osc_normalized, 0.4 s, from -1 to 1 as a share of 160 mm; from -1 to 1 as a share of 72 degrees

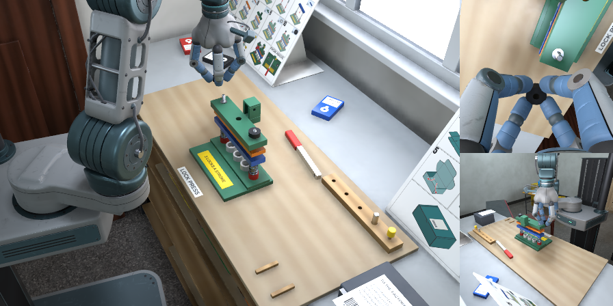R 474 182 196, 0 0 -100, -98 22 0, 21, tips 0 -19 157, 19 0 157, 0 20 157, -21 0 157. Base. Camera 217 -793 826, 21 72 -66, 96 -29 -2

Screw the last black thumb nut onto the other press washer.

[-0.011, -0.258, 0.137, 0.006, -0.001, 0.374, 0.92, 0.000, 0.000, 0.000, 0.000, 0.000, 0.000, 0.000, 0.000, 0.000, 0.000, 0.000, 0.000, 0.000, 0.000, 0.000]
